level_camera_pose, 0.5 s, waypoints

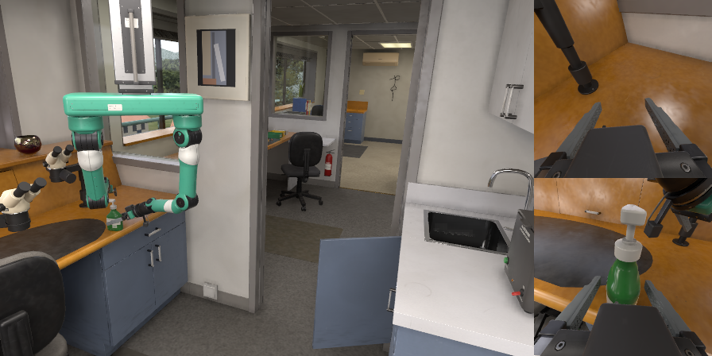R -776 747 1720, -91 41 12, 12 -1 99, 80. L -900 687 1939, -28 54 79, 94 0 34, 80. Base. Camera 1559, 1 28 96, 100 -3 0
R306687680409541512512499599080 L275672735472554579594500534080 B500500500

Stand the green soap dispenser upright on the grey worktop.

R304687680409541512512499599040
